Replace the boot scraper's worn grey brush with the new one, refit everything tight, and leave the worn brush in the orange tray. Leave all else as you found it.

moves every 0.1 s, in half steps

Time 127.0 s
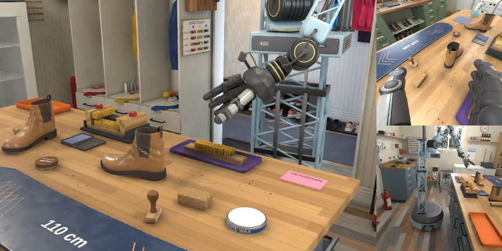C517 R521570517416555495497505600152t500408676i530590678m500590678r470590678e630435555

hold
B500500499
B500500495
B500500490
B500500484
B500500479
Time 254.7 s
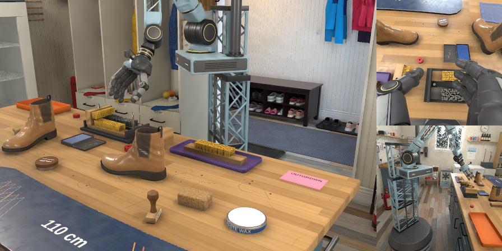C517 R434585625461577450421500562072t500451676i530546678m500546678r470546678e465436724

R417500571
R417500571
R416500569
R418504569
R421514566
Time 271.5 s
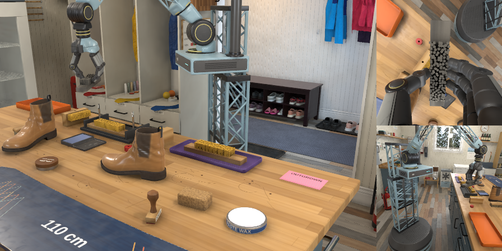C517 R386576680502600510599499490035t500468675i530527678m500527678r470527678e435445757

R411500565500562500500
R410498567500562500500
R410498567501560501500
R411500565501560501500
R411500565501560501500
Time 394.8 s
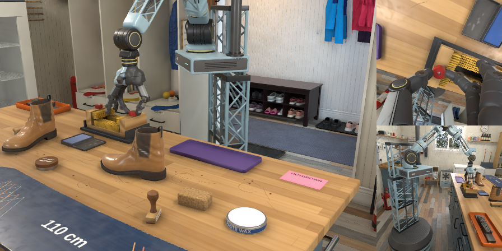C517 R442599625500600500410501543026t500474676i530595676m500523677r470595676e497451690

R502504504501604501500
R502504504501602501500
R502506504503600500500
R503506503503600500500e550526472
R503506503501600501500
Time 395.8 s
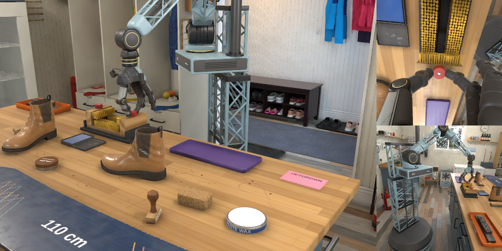C517 R443599625500600499563500578026t500474676i530595676m500523677r470595676e519461678

R500506500501548501500
hold
hold
R500500500500500500500
hold
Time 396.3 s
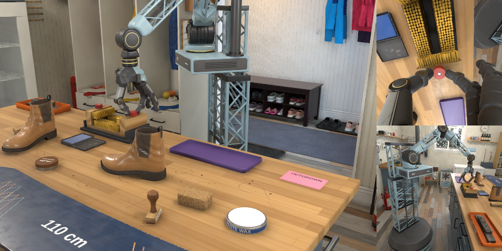C517 R443599625500600499579501562026t500474676i530595676m500524678r470595676e522463677

hold
hold
R500500500500500500500
hold
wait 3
R500504500500492500500t500507497m500488496
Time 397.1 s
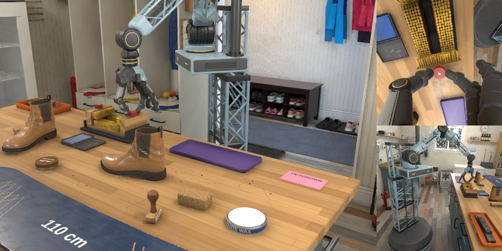C517 R443599625499600499579501561026t500475676i530595676m500524678r470595676e522463677

R501506501501488499500t500501500m500499500
R501506501501486499500t500499500m500501500
R501506501501486499500t500499500
R501504501500478500500t500499500
R501502501500466500500t500499500m500501500
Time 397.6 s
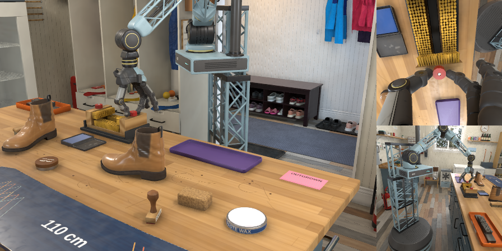C517 R443600625500600500571500570030t500473676i530595676m500526678r470595676e520462678

R500500503500442500500t500495500m500504500
R501500501499418499500t500494500i500515492m500505500r500514493
R499500501499404499500t500494500i500517491r500520489
R499498501499400499500t500497500i500517490r500519488
R500498500499398499500t500499500i500516489r500515489
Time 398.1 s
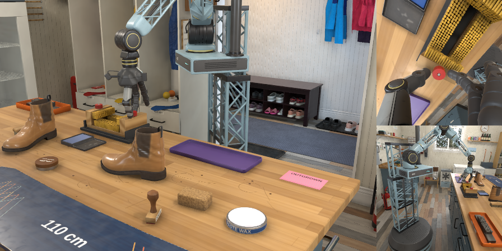C517 R443600625500600500517500599040t500467676i530609669m500530678r470610668e511457682

R501498501499398499500i500513490r500511491e461482519
R499498501499400499500t500501500
R501500501500400500500i500504497r500504497
R500498500500400500500i500504496
R501500501499398499500i500503497
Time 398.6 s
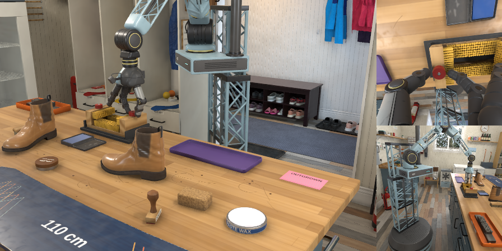C517 R443600625500600500425499566040t500467676i530623658m500531678r470625657e501452687

R499500501499396499500
R499498501499396499500
R500498500500396497500
R501498501500394497500
R499500501499394499500
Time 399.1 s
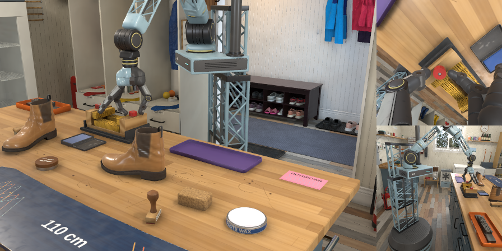C517 R443600625500600501403500477040t500467676i530625657m500531678r470624657e488449693

R499498501499396499500
R500498500499396499500
R500498500499394499500
R500500503499394499500
R500498503499396499500
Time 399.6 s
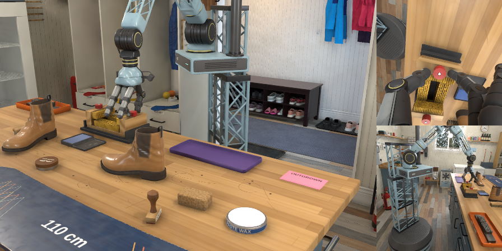C517 R443600625500600500463500407040t500467676i530625657m500531678r470624657e476448700

R499500501499396499500
R500500500500396500500e460506518
R500500500500394500500
R500498500499394499500
R499498501500396497500
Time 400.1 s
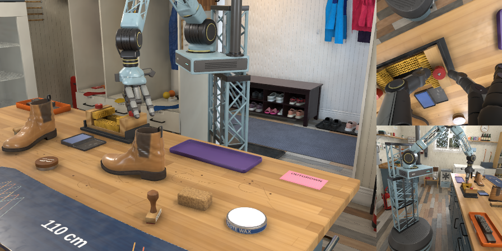C517 R443600625499600500555500416040t500467676i530625657m500531678r470624657e464450705

R499500501500396497500
R500500500500396500500
R500500500499398499500
R499498501499398499500e460512520
R499498501499400499500
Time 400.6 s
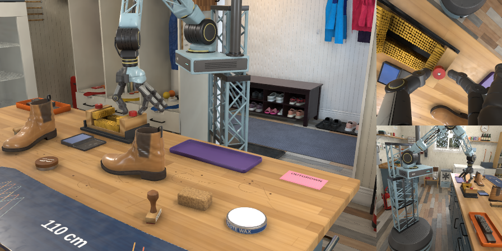C517 R443599626500600500600500495040t500467676i530625657m500531678r470624657e452453711

R500500500500400500500
R500500500500400500500
R499500501499400499500
R500498500499400499500
R500498500499400499500
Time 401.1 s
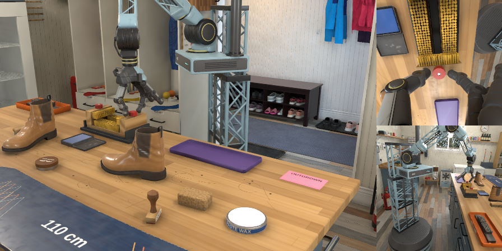C517 R443599626500600500565500576040t500467676i530625657m500531678r470624657e441459716

R500500500499404499500
R499500501500414500500
R499500501500426500500
R501500499500452500500
hold
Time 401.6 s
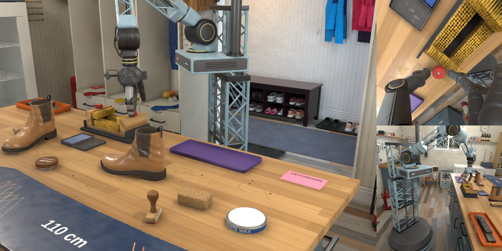C517 R443600626500600500500500600040t500467676i530625657m500531678r470624657e432465720

R501498501
hold
hold
hold
Rt500503500m500498500
Rt500505500m500495500
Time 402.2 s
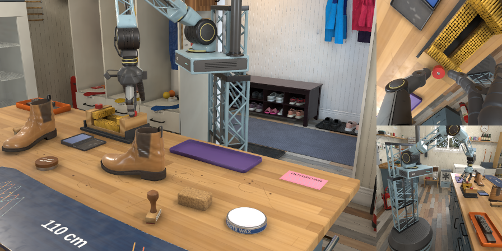C517 R443599626500600500499500600039t500468676i530625657m500530678r470624657e432465720

hold
R500500500t500505500m500495500
Rt500499500m500495500
Rt500499500m500495500
Rt500501500m500499500
Rt500508498i500497503m500492497r500498501
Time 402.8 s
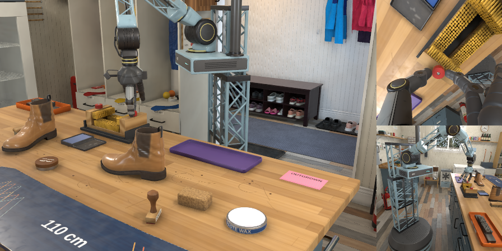C517 R443599626500600500499500600029t500471676i530625657m500524678r470624657e432465720

Rt500514496i500493506m500484494r500494505
Rt500516495m500480492r500493506
R500500500500510500500i500492506r500492506
R501500501500534500500i500492506m500479492r500492506
R501500501500562500500i500492506r500492506
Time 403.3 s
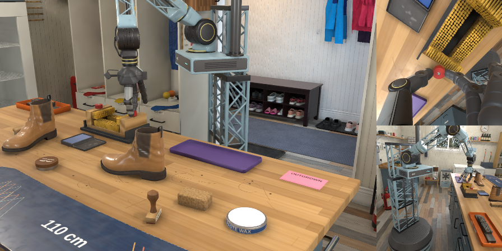C517 R443600626500600500515500599026t500474675i530613666m500523677r470613666e433464719

R500500503500582500500i500492505r500492505
R500500503500592500500i500492505r500492505
R501500501501596501500i500492505r500493504
R501500501501600501500i500492505r500492504
R500500500500600500500
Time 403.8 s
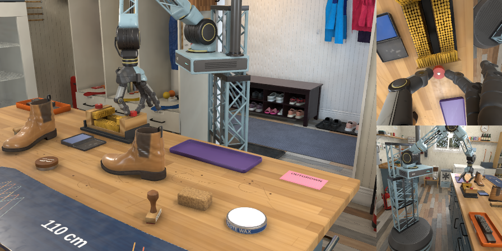C517 R443599626500600500584500553025t500474675i530601674m500523677r470601673e443457715

R500500503500600500500r500494503
R499502501501600501500r500494502
R501502501503600500500
R500502503501600499500
R500502503500602500500
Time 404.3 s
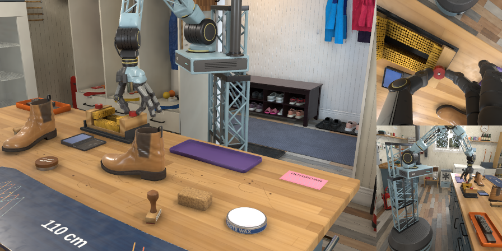C517 R443599625500600499594499466025t500474675i530599675m500523677r470594676e454452710

R500502503501604501500
R500502503501604501500
R500502503503604500500
R500502503503604500500
R500502503501604501500
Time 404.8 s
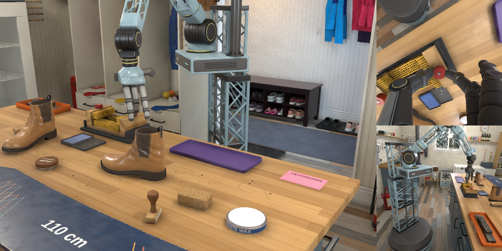C517 R443599625500600500528500404025t500475675i530599675m500523677r470594676e466449704

R502502504501604501500
R502504504501606501500
R500504503503606500500
R502504504503604500500e551502473
R502504504501604501500
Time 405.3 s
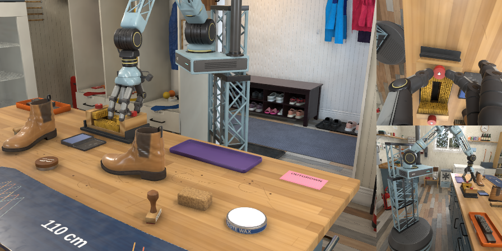C517 R443599625500600500438500422025t500475675i530599675m500523677r470594676e478448698

R502504504501604501500
R502504504503604500500
R502504504503604500500
R502504504501604501500
R502504504501604501500
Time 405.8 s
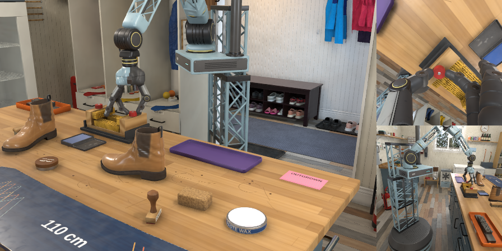C517 R443599625500600499400500505025t500475675i530599675m500523677r470594676e490449693

R502506504503604500500
R502506504503606500500
R502506504503606500500
R503506503501604501500
R503506503501602501500
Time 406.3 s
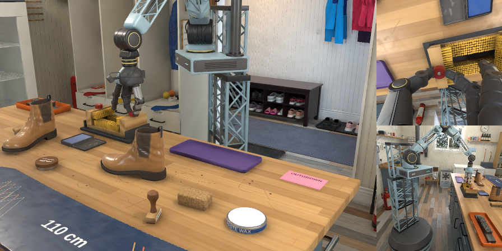C517 R442599625500600499446501584025t500475675i530599675m500523677r470594676e501452687

R503506503503600500500e551522473
R503506503503600500500
R503506503503600500500
R503506503501600501500
R503506503501598501500
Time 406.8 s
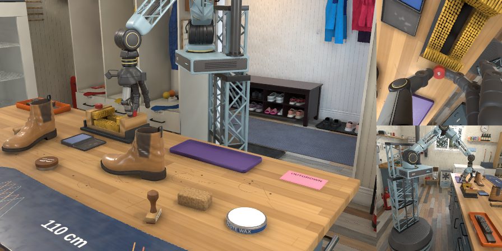C517 R442599625500600499525501597025t500474675i530599675m500523677r470594676e513458681

R503506503501594501500
R501506501503584500500
R501506501503564500500
R501506501501532499500
R501506501500510500500
